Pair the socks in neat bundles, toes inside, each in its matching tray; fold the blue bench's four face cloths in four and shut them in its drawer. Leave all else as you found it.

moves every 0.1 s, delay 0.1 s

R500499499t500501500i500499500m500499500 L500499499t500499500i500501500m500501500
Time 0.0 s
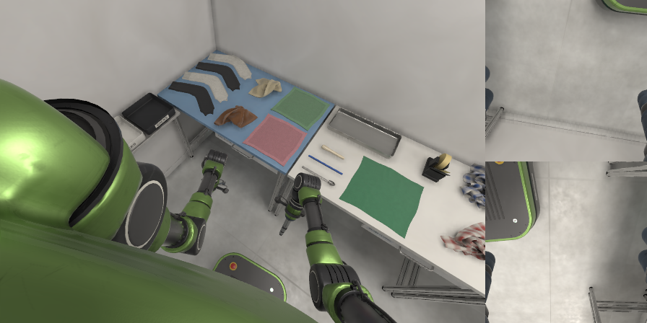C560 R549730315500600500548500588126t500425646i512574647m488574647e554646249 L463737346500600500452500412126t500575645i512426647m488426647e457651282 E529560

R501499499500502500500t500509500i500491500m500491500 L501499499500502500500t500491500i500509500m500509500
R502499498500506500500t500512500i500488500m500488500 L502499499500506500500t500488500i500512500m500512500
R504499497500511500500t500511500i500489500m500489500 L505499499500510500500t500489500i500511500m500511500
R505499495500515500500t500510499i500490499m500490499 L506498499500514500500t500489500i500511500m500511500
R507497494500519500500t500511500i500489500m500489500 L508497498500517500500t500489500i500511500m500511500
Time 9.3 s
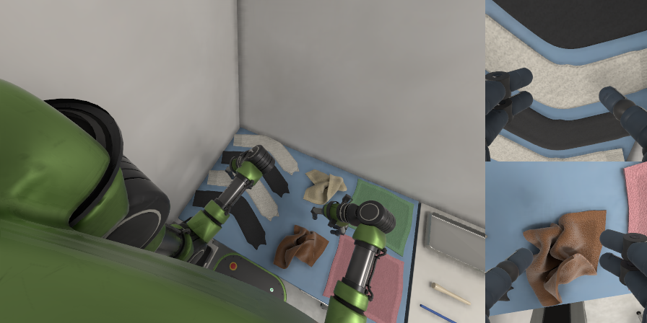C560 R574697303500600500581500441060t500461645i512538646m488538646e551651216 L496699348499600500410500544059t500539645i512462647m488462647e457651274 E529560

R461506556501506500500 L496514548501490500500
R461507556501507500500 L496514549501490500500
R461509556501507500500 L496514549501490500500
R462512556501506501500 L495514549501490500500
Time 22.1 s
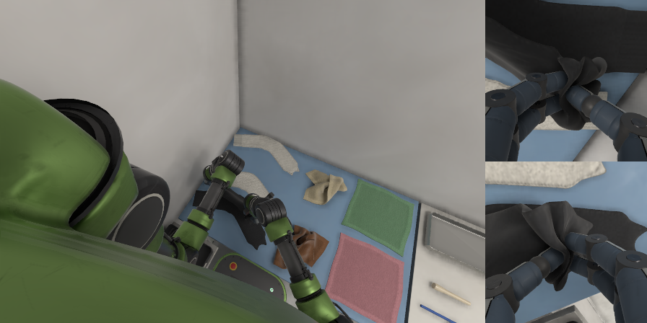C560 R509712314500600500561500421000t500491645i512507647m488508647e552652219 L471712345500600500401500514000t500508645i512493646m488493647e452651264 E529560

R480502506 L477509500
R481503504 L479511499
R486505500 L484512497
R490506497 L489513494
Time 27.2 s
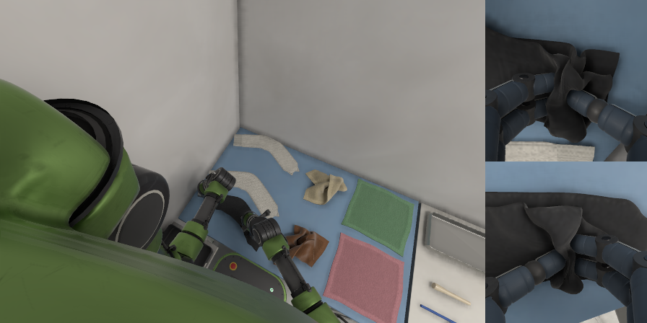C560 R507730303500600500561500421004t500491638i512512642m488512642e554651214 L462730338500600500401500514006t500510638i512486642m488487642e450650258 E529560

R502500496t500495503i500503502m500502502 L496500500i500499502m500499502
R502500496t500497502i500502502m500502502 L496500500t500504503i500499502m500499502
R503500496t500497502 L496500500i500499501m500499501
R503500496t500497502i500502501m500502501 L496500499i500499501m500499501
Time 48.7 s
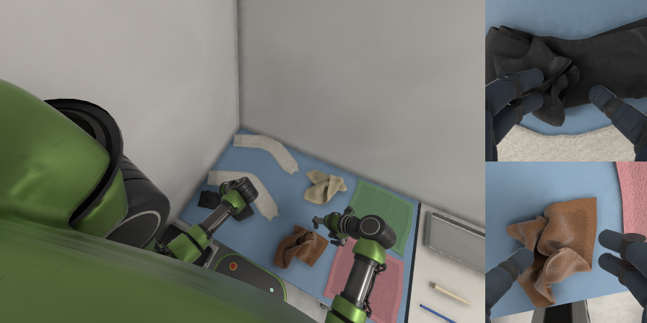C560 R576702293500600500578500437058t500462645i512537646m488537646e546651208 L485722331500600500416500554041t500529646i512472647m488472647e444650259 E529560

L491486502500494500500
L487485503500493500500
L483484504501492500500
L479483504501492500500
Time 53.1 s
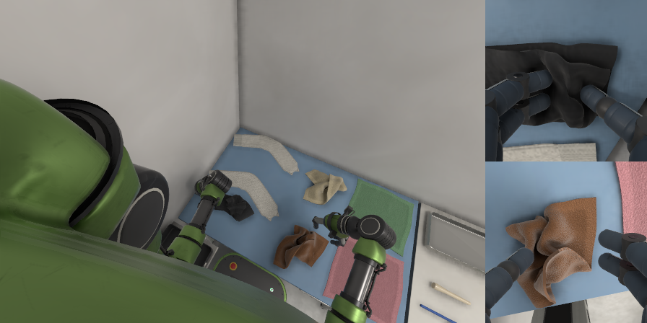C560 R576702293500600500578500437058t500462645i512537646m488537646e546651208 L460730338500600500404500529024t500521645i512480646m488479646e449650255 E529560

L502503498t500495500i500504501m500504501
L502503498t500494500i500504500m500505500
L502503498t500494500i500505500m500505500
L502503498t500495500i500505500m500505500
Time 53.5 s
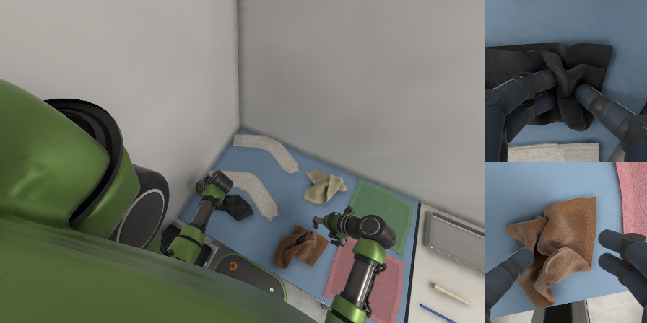C560 R576702294500600500578500437058t500462645i512537646m488537646e546651208 L460730338500600500404500529015t500516646i512484646m488484647e449650255 E529560

L503503498t500494500m500505500
Lt500494500i500505500m500505500
L503503498t500499499i500505500m500505500
Li500505500m500505500
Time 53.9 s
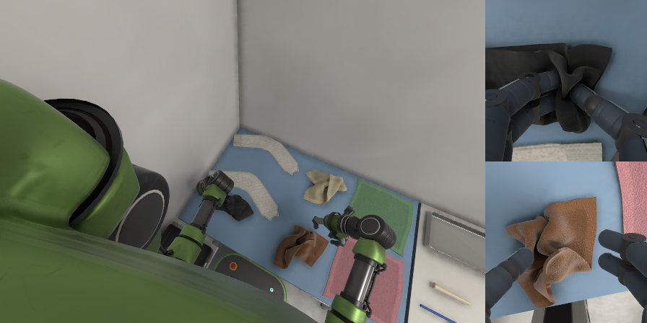C560 R576702293500600500578500437058t500462645i512537646m488537646e546651208 L461730338500600501404500529006t500511646i512488647m488488647e449650255 E529560

Li500505500m500506500
Li500505500m500506500
Lt500499500i500505500m500506500
Li500506500m500501500
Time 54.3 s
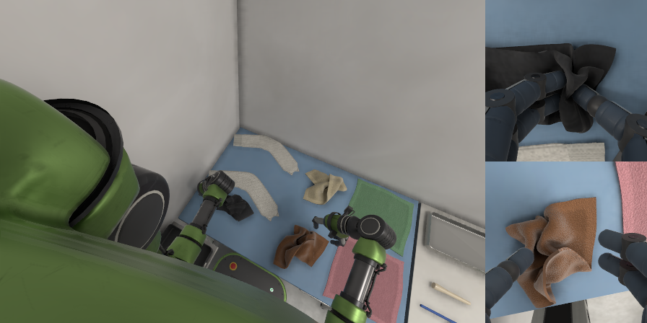C560 R576702294500600500578500437058t500462645i512537646m488537646e546651209 L462730338500600501404500529005t500514646i512493647m488492647e449650255 E529560

Li500506499m500500499
Lt500497499i500502499m500503499
Lt500485494i500510495m500512495
Lt500474486i500519490m500521490
Lt500467480i500525485m500526485
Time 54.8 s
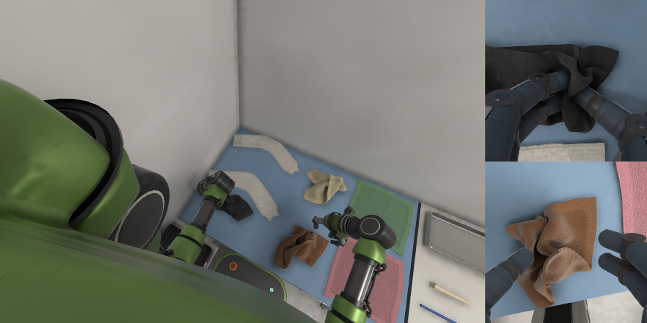C560 R576702293500600500578500437058t500462645i512537646m488537646e546651208 L462730337500600500404500529002t500514646i512495647m488494647e449650255 E529560

Li500524486
Lt500470482
hold
Lm500525486
L500502499
L501495499500501500500
L503488498500502500500
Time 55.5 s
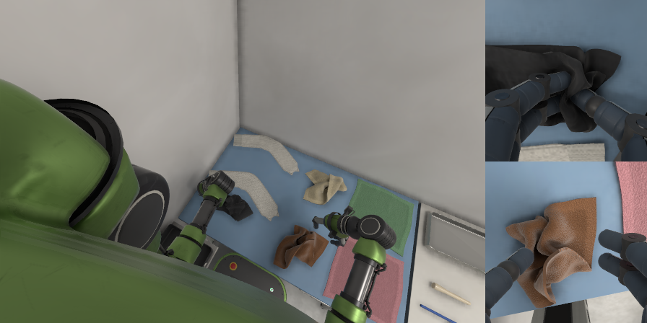C560 R576702293500600500578500437058t500462645i512537646m488537646e546651208 L462730337500600500404500529000t500512644i512496646m488494646e449650255 E529560

L506481498500503500500
L510477498500503500500
L513475496500504500500
L517474495500506500500
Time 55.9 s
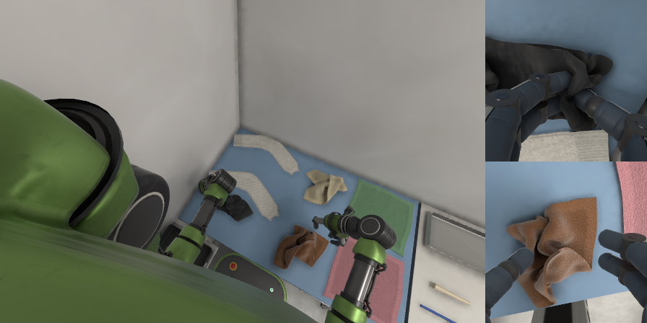C560 R576702293500600500578500437058t500462645i512537646m488537646e546651208 L464724337500600500405500532000t500511644i512496646m488495646e448649254 E529560

L521474493500507500500
L524474493500507500500
L519481494499505500500
hold
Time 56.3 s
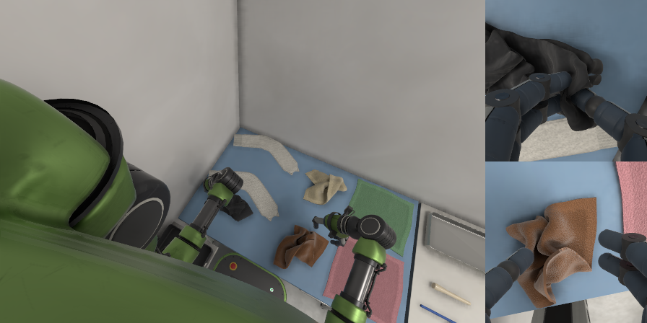C560 R576702293500600500578500437058t500462645i512537646m488537646e546651208 L471716335500600501408499539000t500511644i512496646m488495646e445649253 E529560

hold
L501499499
hold
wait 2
L507493497500503500500
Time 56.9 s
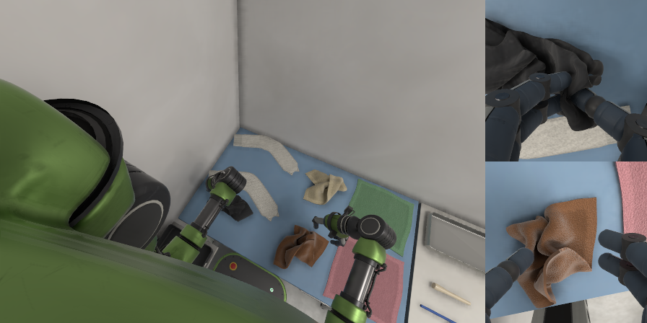C560 R576702293500600500578500437058t500462645i512537646m488537646e546651208 L473714334500600500408500540000t500511644i512496646m488495646e445649254 E529560

L515488494500505500500
L522486491501507500500
L525489489500507500500
L526493488500508499500
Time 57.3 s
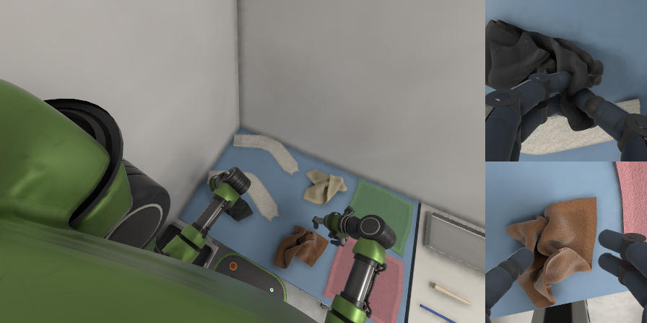C560 R576702293500600500578500437058t500462645i512537646m488537646e546651208 L478711333500600500411500545000t500511644i512496646m488495646e444649255 E529560

L526498486500509499500
L526502485500509499500
L526505485500509500500
L525509485500509500500
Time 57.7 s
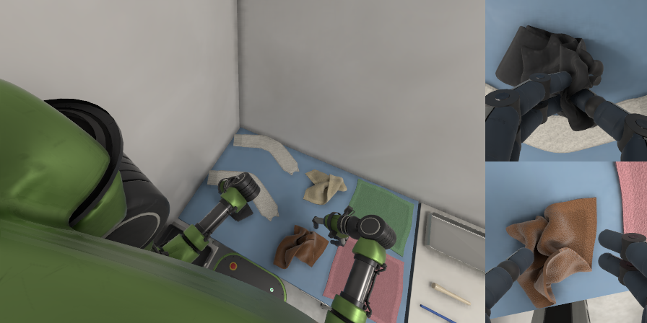C560 R576702293500600500578500437058t500462645i512537646m488537646e546651208 L487710329500600500416500554000t500511644i512496646m488495646e441649257 E529560

L524513484500509500500
L521517484500509500500
L519520484499509499500
L516520485500508499500
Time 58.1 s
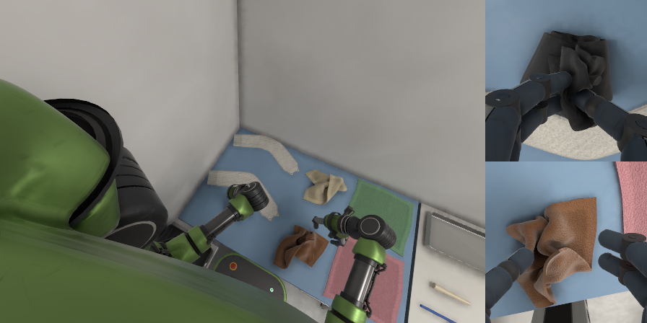C560 R576702293500600500578500437058t500462645i512537646m488537646e546651208 L494715324499600500421499562000t500511644i512496646m488495646e440650260 E529560

L514519487500507499500
L511518488500505500500
L509516490500505500500
L506511493
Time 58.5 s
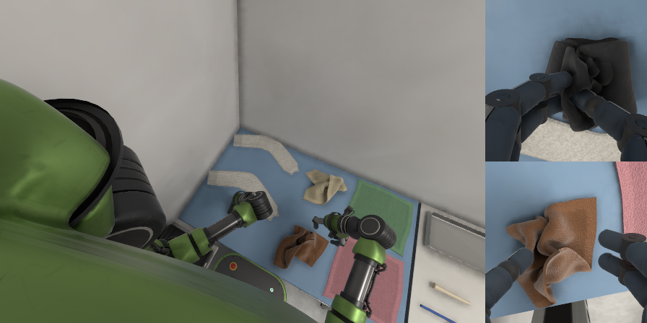C560 R576702293500600500578500437058t500462645i512537646m488537646e546651208 L499721320500600500426500568000t500511644i512496646m488495646e440650262 E529560

hold
hold
hold
hold
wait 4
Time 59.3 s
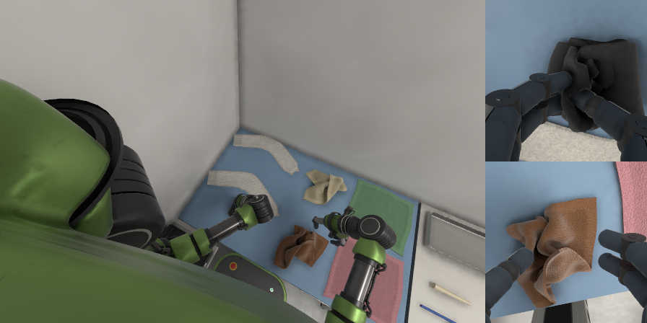C560 R576702293500600500578500437058t500462645i512537646m488537646e546651208 L500723318500600500428500569000t500511644i512496646m488495646e440650263 E529560

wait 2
L501502498
L502504497500501500500
L503506496
L503507496500502500500
hold
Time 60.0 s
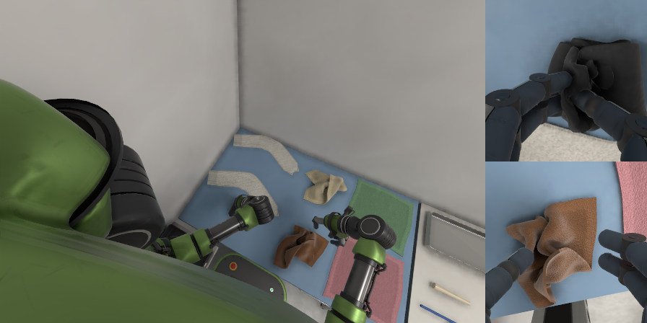C560 R576702293500600500578500437058t500462645i512537646m488537646e546651208 L501725318500600500428500570000t500511644i512496646m488495646e441650263 E529560

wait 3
Lt500475485i500519488m500521488
Lt500490494i500503496m500505495
Lt500509500i500485500m500486500
Lt500516502i500478501m500480500
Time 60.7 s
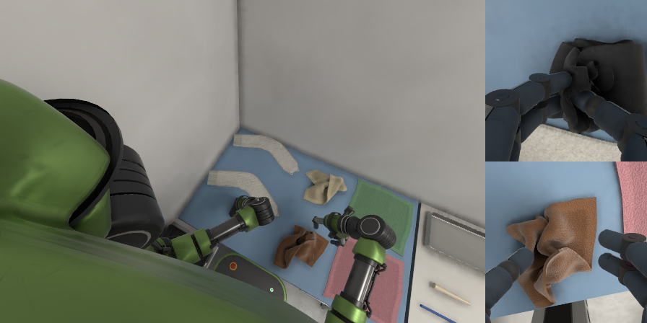C560 R576702293500600500578500437058t500462645i512537646m488537646e546651208 L501726317500600500429499571000t500511644i512496645m488494646e441650264 E529560

Lt500519503i500477502m500479501
L499500499t500517502i500487501m500487501
Lt500512501i500496500m500495500
Lm500500501
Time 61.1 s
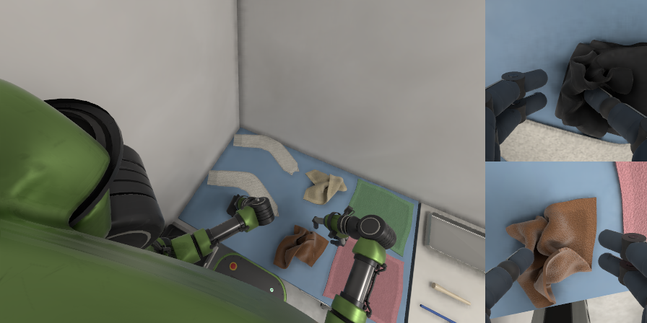C560 R576702293500600500578500437058t500462645i512537646m488537646e546651208 L501726317500600500429500571036t500527645i512474647m488474647e441650264 E529560

Lm500501500
Lt500501500
Lt500499500
Lt500498500
Lt500497500
Lt500497500
L500498499t500497500
L501496498t500497500
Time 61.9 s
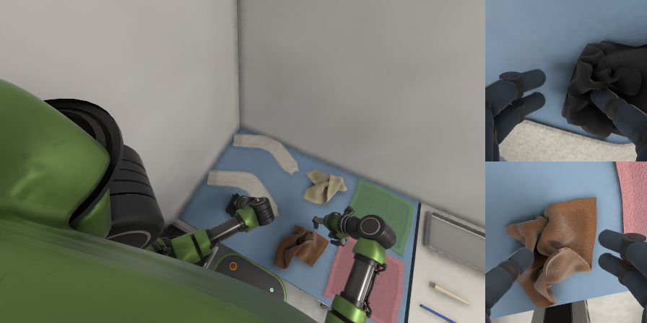C560 R576702293500600500578500437058t500462645i512537646m488537646e546651208 L501726317500600500429499571039t500530646i512474646m488474647e441650264 E529560

L502492498t500497500
L502490498t500497500
L502488498
L500487498t500499500
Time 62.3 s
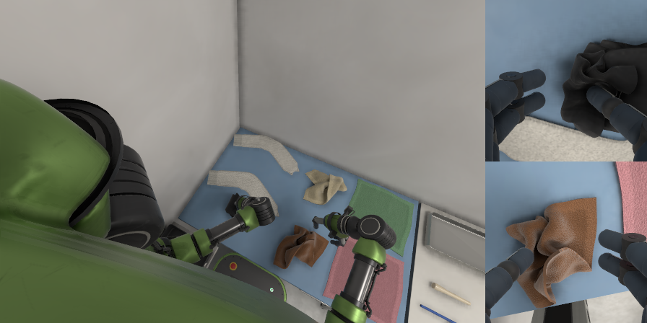C560 R576702293500600500578500437058t500462645i512537646m488537646e546651208 L502724317500600500429500571036t500527645i512474646m488474647e440650264 E529560

L499485499500498500500t500501500
L496483500500496500500
L493482502500494500500
L489480503500493500500
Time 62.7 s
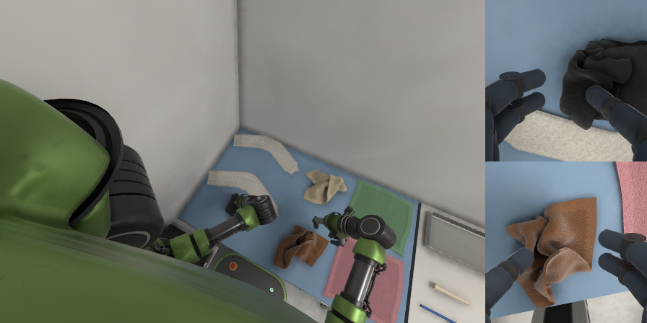C560 R576702293500600500578500437058t500462645i512537646m488537646e546651208 L502719317500600500428500569036t500527646i512474646m488474647e440650263 E529560

L485478505500492500500
L482477507500492500500
L483480506500493500500
L489487504
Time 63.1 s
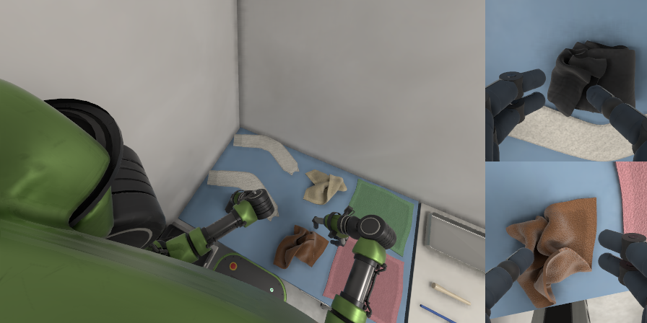C560 R576702293500600500578500437058t500462645i512537646m488537646e546651208 L497712318500600500422500563036t500527646i512474646m488474647e438649261 E529560

hold
hold
hold
hold
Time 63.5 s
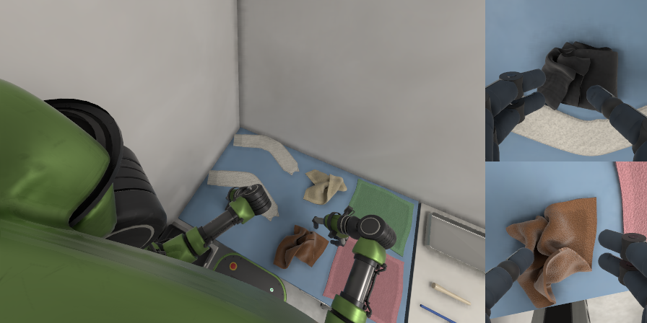C560 R576702293500600500578500437058t500462645i512537646m488537646e546651208 L495709320500600500420500560036t500527646i512474646m488474647e438649260 E529560

hold
B501500500
B508500500
B521500500
B535500500
B545500500
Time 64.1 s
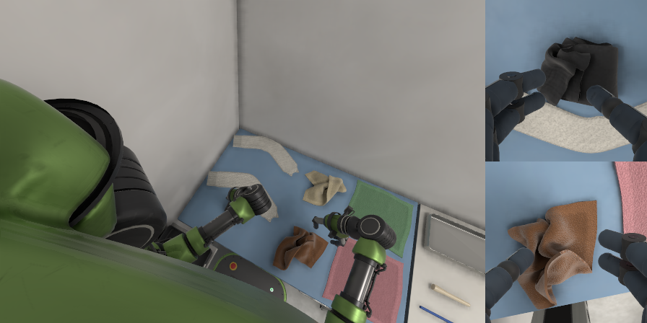C559 R577701294500600500578500437058t500462645i512537646m488537646e547651211 L495709321500600501420500560036t500527646i512474646m488474647e439649262 E529560

B549500500
B548500500
B541500500
B530500500
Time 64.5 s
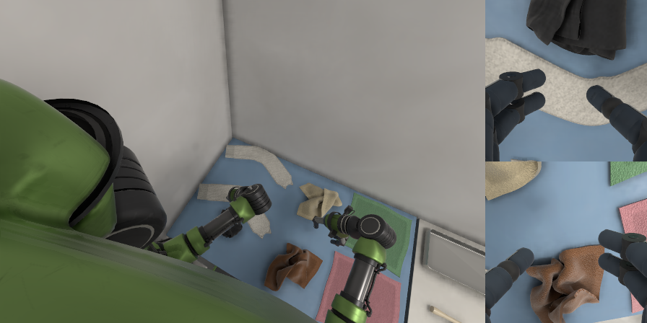C560 R576702293500600500578500437058t500462645i512537646m488537646e545651207 L494709319500600500420500560036t500527646i512474646m488474647e437649258 E529560

B515500500
hold
hold
hold
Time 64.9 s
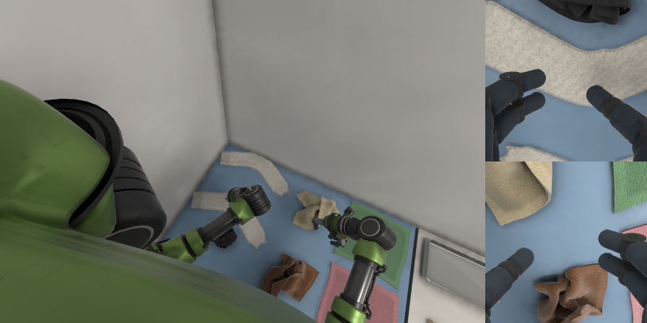C560 R575702292500600500578500437058t500462645i512537646m488537646e545651206 L494709318500600500420500560036t500527646i512474646m488474647e436649258 E529560

hold
hold
hold
hold
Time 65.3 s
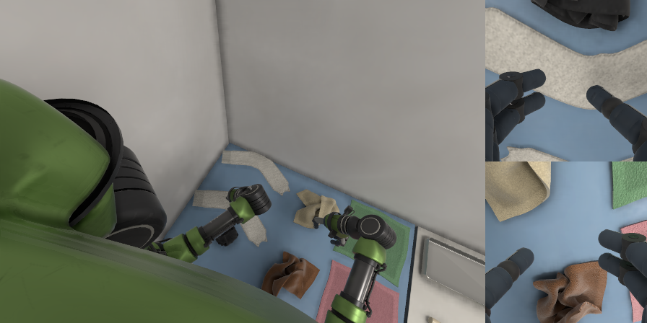C560 R576702294500600500578500437058t500462645i512537646m488537646e546651209 L495709320500600500420500560036t500527646i512474646m488474647e438649260 E529560

hold
hold
R493499507500501500500t500506500i500494500m500494500 L496499509500498500500
R487500519500502500500t500502500i500499500m500499500 L494500523500495500500
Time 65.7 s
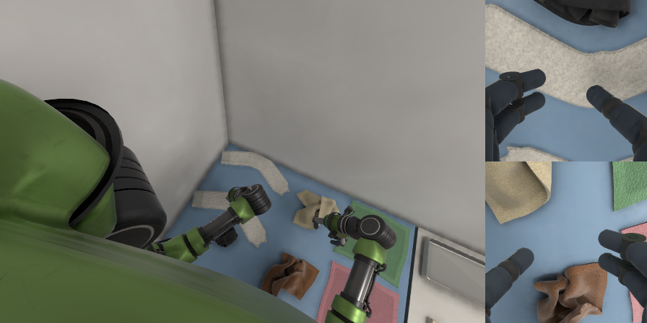C560 R576702293500600500578500437058t500462645i512537646m488537646e546651208 L495709319500600500420500560036t500527646i512474646m488474647e438649260 E529560

R479501533500504500500t500509498i500493499m500493499 L491500539500492500500
R473502541500505500500t500503500i500497500m500497500 L488501550500489500500
R468502549501506500500t500504500i500495500m500496500 L488501559500487500500
R465503552501507500500t500503501i500496501m500496501 L488501564501486500500
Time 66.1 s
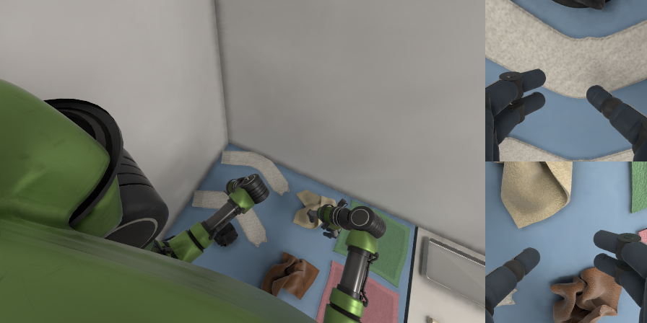C560 R571702302500600499576500434046t500469645i512531646m488531646e549651212 L493709330500600500416500554036t500527646i512474646m488474647e444650262 E529560

R464504555501507500500t500504500i500496500 L489501567501486500500
R465505556501507500500t500502500i500498500m500499500 L491501568501486500500
R466507556501507500500t500514496i500489497m500490497 L494502568501486500500
R467510556501507500500t500501500i500498500m500498500 L497503567501486500500
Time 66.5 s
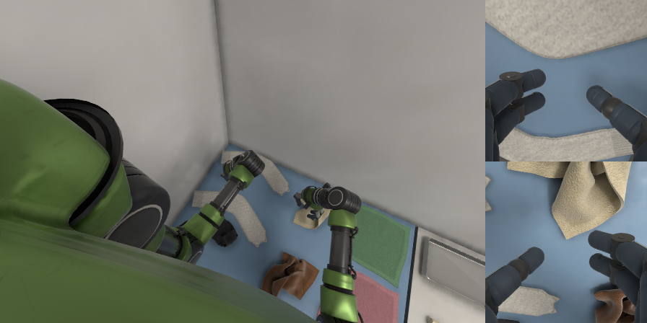C560 R559704320500600499570499429039t500472645i512528647m488528647e553651223 L489710351501600500408501540036t500527646i512474646m488474647e456651273 E529560

R468514556501507501500t500507499i500495499m500494499 L500505567501486501500
R470518555501507500500t500494502i500504501m500503501 L502506566500486501500
R473519551501506500500i500503501m500502501 L503508562500487500500
R476519545501506500500 L504508556501489500500
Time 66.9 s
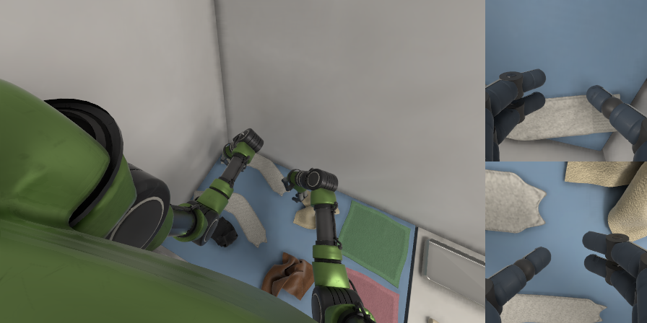C560 R549708338500600500564499423028t500478644i512523646m488523646e554649238 L489712373500600500403500525036t500527646i512474646m488474647e466648292 E529560

R481517536501505500500 L505507545501491500500
R485513527 L505505534501493500500
R491508516501502500500 L504502520
hold
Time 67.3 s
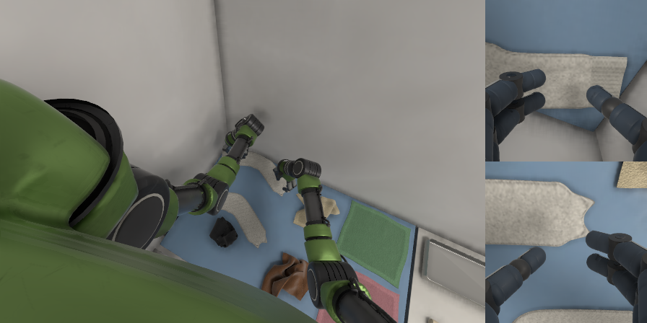C560 R542714351501600500560499420036t500473645i512526647m488526647e552645251 L490715389500600500401500514036t500527646i512474646m488474647e473641309 E529560

hold
L500499499
hold
hold
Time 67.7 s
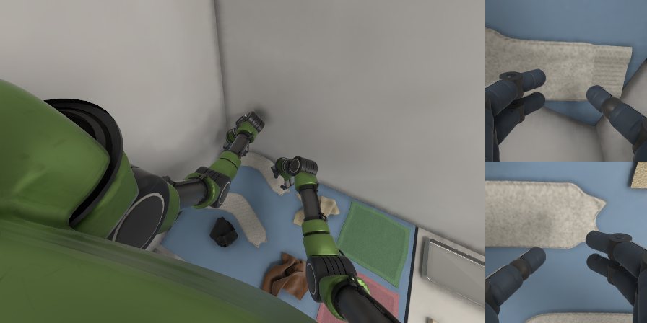C560 R541715353501600500559500419036t500473645i512526647m488526647e552644254 L491715392500600500401500512036t500527646i512474646m488474647e474640313 E529560

hold
hold
R501499499 L501499499
hold
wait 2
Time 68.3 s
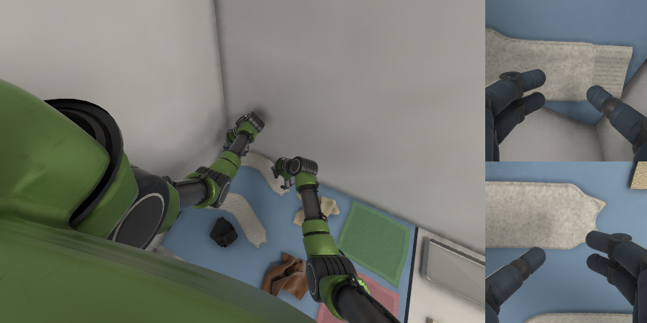C560 R541715353501600500559500419036t500473645i512526647m488526647e552644254 L491715392500600500401500512036t500527646i512474646m488474647e474640313 E529560

R501509500 L498508500500502500500
R501518501 L495517500500504500500
R502525501 L493524500500506500500
R502525502 L493525500500507500500
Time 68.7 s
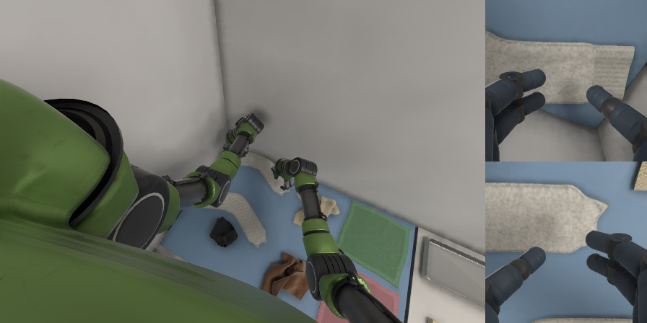C560 R541719354501600500559500419036t500473645i512526647m488526647e552644255 L490719393500600500401500515036t500527646i512474646m488474647e474639313 E529560

R501522501 L495522500500507500500
R501519500 L496518500501507500500
R500515500 L498515499
R500512499 L499512499
